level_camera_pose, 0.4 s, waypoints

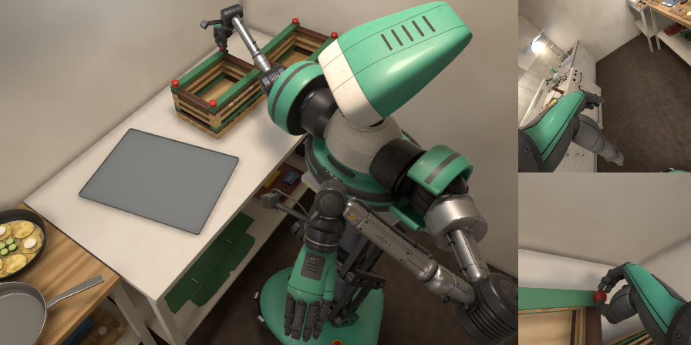R -176 1056 1529, 0 100 1, -41 -1 91, 20, tips 15 30 122, 24 64 125, 6 67 125, -10 41 61, -21 40 55. L 56 793 340, 1 100 -1, 33 0 94, 96, tips 15 12 123, 21 -106 124, 4 -106 125, -13 -107 122, -28 -104 102. Base. Camera 1244, -2 77 63, 100 3 0
R456764632500600501459499591020t500500500i500500500m500500500r500500500l500500500 L514698335501600499533500594096t500500500i500500500m500500500r500500500l500500500 B500500500

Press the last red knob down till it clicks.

R456766632499600501460499591036t500492502i500510501m500506501r500500502l500500502 L514698335501600500534500594096
